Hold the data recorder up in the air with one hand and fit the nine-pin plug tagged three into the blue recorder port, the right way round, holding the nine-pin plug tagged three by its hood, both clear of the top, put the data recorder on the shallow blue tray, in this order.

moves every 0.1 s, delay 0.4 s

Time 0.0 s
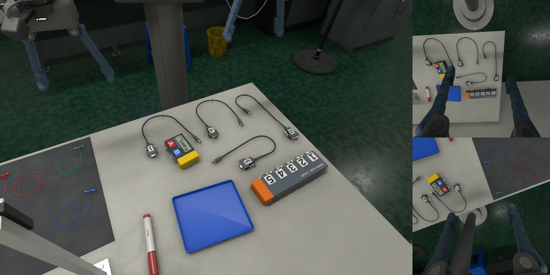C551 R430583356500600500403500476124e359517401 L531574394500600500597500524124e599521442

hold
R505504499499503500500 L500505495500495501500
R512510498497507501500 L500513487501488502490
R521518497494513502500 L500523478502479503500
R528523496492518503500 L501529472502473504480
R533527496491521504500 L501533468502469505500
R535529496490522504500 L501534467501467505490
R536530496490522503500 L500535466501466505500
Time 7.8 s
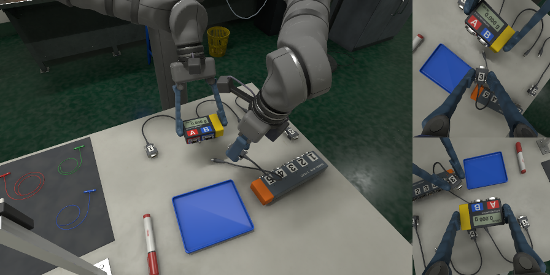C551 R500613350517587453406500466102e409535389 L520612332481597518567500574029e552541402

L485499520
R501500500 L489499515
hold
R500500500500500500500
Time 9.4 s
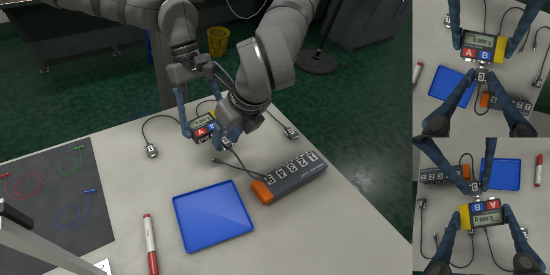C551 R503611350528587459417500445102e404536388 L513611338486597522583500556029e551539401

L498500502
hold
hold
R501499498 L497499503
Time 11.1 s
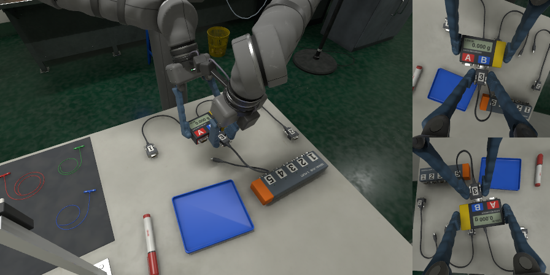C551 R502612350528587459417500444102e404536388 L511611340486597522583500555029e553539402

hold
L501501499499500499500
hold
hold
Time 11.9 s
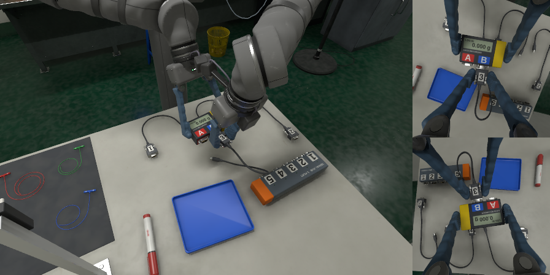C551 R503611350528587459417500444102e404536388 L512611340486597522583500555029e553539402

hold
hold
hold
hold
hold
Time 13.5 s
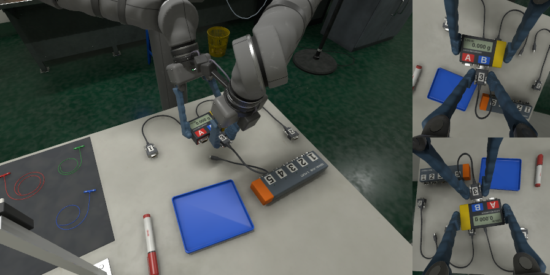C551 R503611350528587459417500444102e404536388 L512611340486597522583500555029e553539402

hold
hold
hold
hold
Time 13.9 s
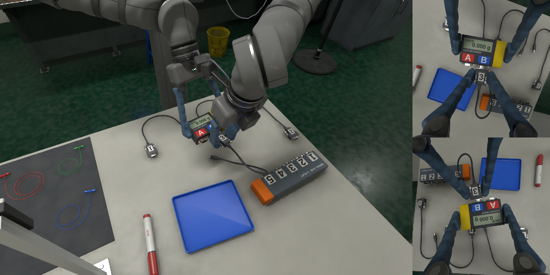C551 R503611350528587459417500444102e404536388 L512611340486597522583500555029e553539402

hold
hold
hold
hold
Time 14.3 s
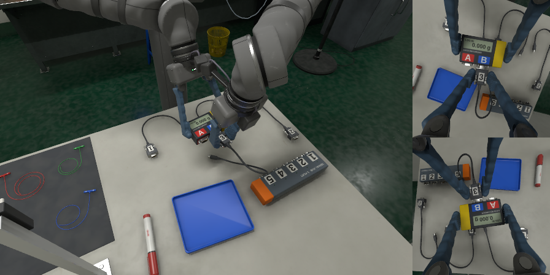C551 R503611350528587459417500444102e404536388 L512611340486597522583500555029e553539402

R499499501
R498499503 L502500497
R496499505500499500500 L505500494500499500500
R493502506500495500500 L510501491500494500500
R490504503500490499500 L513502491500487501500
R489508498500483499500 L513505496500478502500e518512508
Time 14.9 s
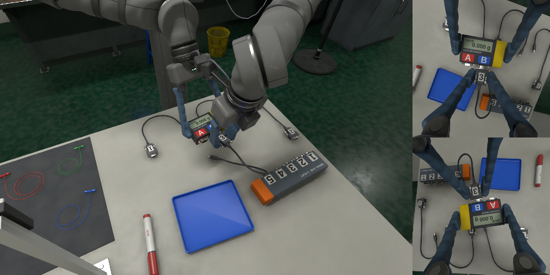C551 R503611350528587459417500444102e404536388 L512611340486597522583500555029e553539402

R488509492500478498500 L513506501500472502500
R488511489499475498500 L512508505500468503500
R487511488499474498500 L512507506500467503500
R487511488499473498500 L512508506501466503500
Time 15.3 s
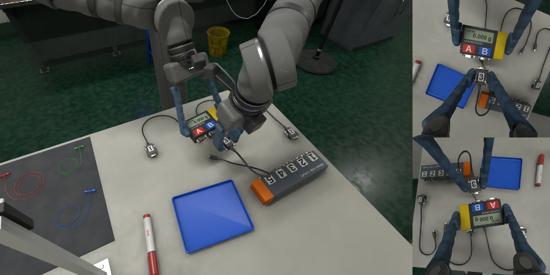C551 R501612352530587460420500440102e401537388 L514612337485597521580500560029e552539402

R487511488499473498500 L513507506501466503500
R487511488499473498500 L513508506501466503500
R487511488499473498500 L513508506501466503500
R487511489499473498500 L513508506501466503500
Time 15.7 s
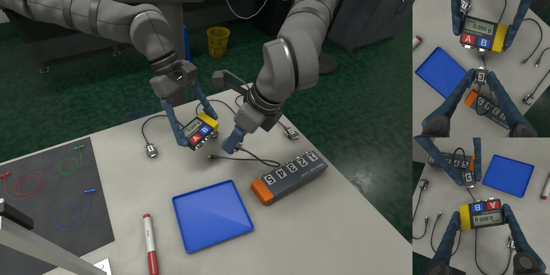C551 R497615349541586469439501421102e391543389 L519614338476596514555501584029e563544407

R487511489499473498500 L513508506501467503500
R487512489499474498500 L513510506500467503500
R488514490499475498500 L512513505500468503500
R490522491499479498500 L510525504500474502500
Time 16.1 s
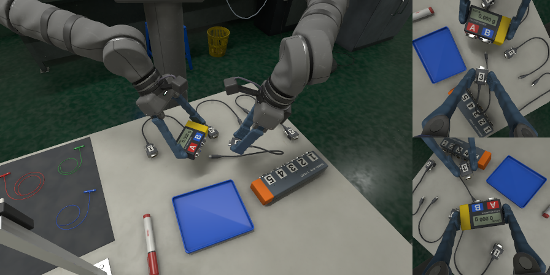C551 R492619345550585484466502406102e385550390 L523616340470595504518501598029e574550414

R493529494499484499500 L507536503501482502500
R495532496499491499500 L504543502
R498528499 L502542501500496500500
R499521500 L500533501
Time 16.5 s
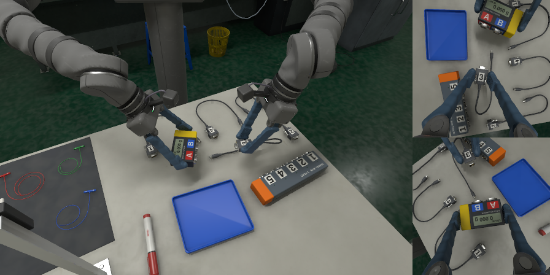C551 R488624341555583500497502400102e386558392 L528620342467594492479501598029e583555423

R500516500 L500524500
Re503501500 L500513500
R500505500500500501517 L500507500500500500514
hold
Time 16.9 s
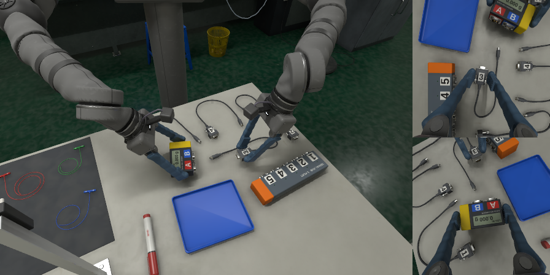C551 R486633339556583507511501401102e391565393 L529632343467594488464499593029e584561426

L500500500
R499501500500500500500
hold
hold
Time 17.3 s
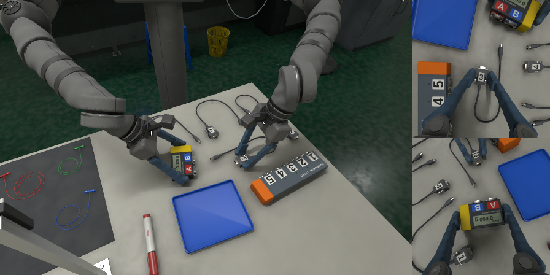C551 R486637339556583507511501401102e392567393 L529639343468594487463500593029e583564426

R500497500 L500499500
R500485500 L501497500501500497500
R500471500499499501500 L502494501502500495500
R500463501495494504500 L502492501503500492500
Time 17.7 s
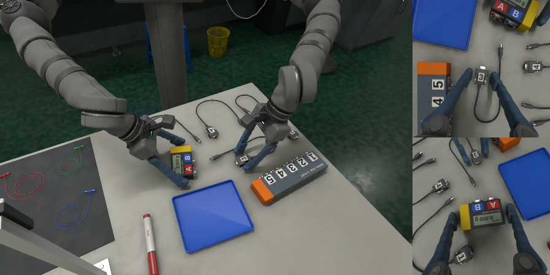C551 R486638339556583507511501401119e392567393 L529639343468594487463500593043e583564426

R499465503489489508500 L502492501504500491500
R499475505484483512500 L502491500504500491500e492491489
R497484506480479515485 L503492501504500491500
R498490507478477517500 L503491501504500491500
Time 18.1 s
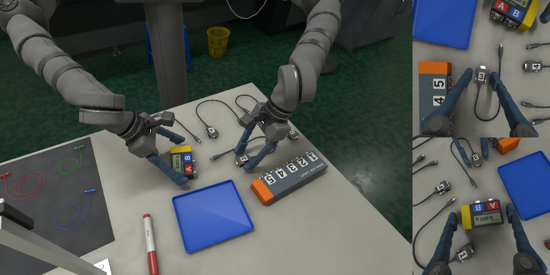C551 R486634339555583507511500401119e391565393 L530638343470595488463500593043e583563425

R498491507477476518471e509473495 L503491501503500491500
R498491506477477518500 L502491501503500492500
R498492506477477518483 L503492501503500492500
R498494506478477518500
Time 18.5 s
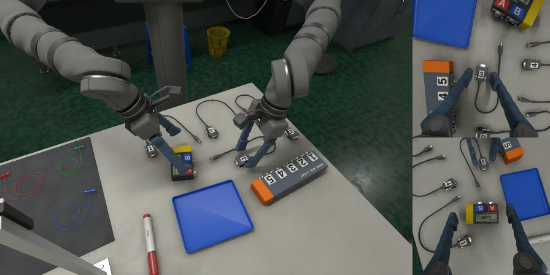C551 R485624341545590501528487405119e390556391 L530635343480598492463500593043e580560422

R497497506478477518500
R498500506478477518500
R499502506477477518500
R499505505477476518500
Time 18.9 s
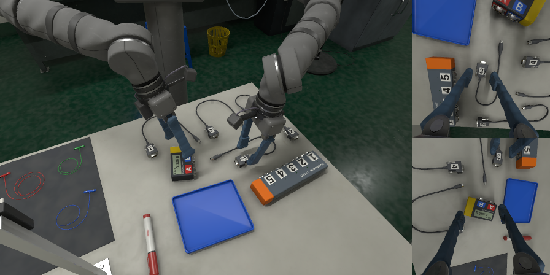C551 R485621343527595486557472423076e393548389 L531632344489599496463500593043e578556419

R499507505477476518500
R500509506477477518500
R500510506477477517500
R500510506477477517500
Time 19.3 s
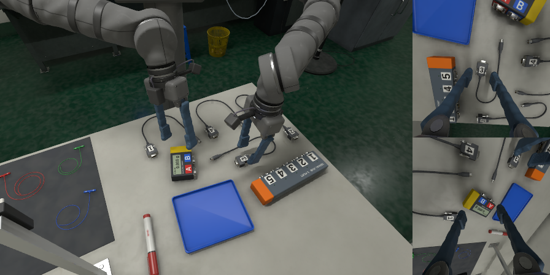C551 R484621345513593466581470449076e396543388 L531632344492600497463500593043e577555418

R500509506478477517500
R500508505481481515500
R500506504485485511500
R500504503491491507500
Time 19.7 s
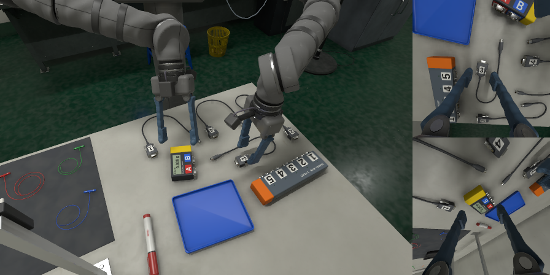C551 R484623347507583445596480481076e400543388 L531632344492600497463500593043e577555418

hold
hold
hold
R500509499 L499505500
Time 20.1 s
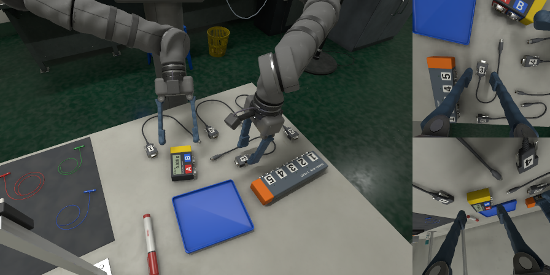C551 R484626348508569428600497508076e403544388 L531632344492600497463500593043e577555418

R501517499 L498511500500501500500
R501523499 L498516500
R501522500 L499516499
R500519500 L500514500500501500500
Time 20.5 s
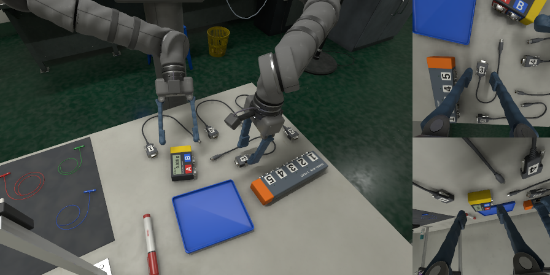C551 R484627349509567426599500512076e404545389 L531632344492600497463500593043e577555418

R500516501 L500513500
R500511501 L500509500
hold
R500502500 L500501500
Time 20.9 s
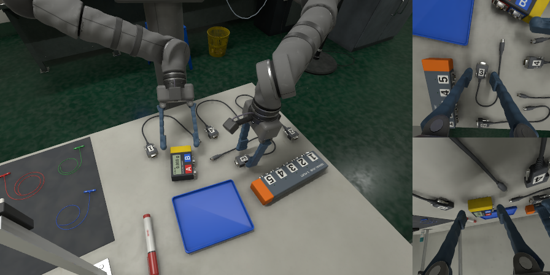C551 R484633349509567426599500512076e405549389 L531636343492600497464500593043e576557417

R500501500500500500460 L500500500500500500460
R500500500500500500460 L500500500500500500460
R500500500500500500460 L500500500500500500460
hold
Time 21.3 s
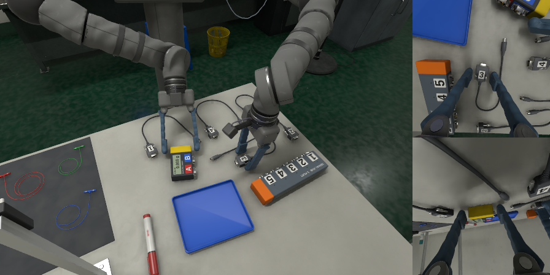C551 R484637349509567426599500512076e406552390 L531639343492600497465500594043e575559417

R499500500500500500460
R500500500500500500490 L500500500500500500468
R500500500500500500490
R500500500500500500490
hold
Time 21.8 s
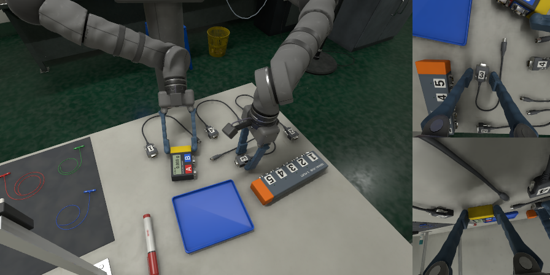C551 R484637349509567426599500512059e406552390 L531639344492600497465500594032e575559417

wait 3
R500485500e499486498 L500486500
R501469498500499500500 L500471500
R507453492500497500500 L499455498
R514448486500494500500 L497449496
R525450476500490500500 L493447489500501500500
R531456470500487500500 L488449483501502500500
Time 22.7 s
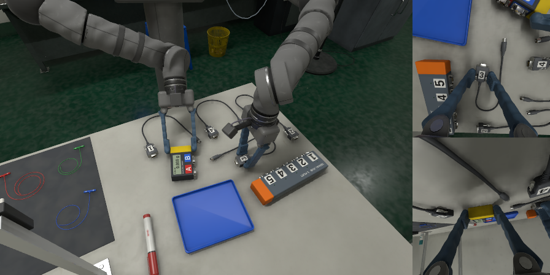C551 R484637349509567427599500512059e406552389 L531639344492600497465500594029e575559417

R531466469499486500500 L480459480501503499500
R526475475499488499500 L474472480
R517485485499492499500 L472486484
L475494488499501500500
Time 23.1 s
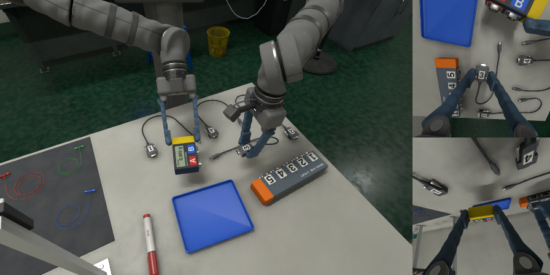C551 R488621345513568427598500518059e404540388 L530623342492600497465500594029e577550416

L483499493
hold
hold
hold
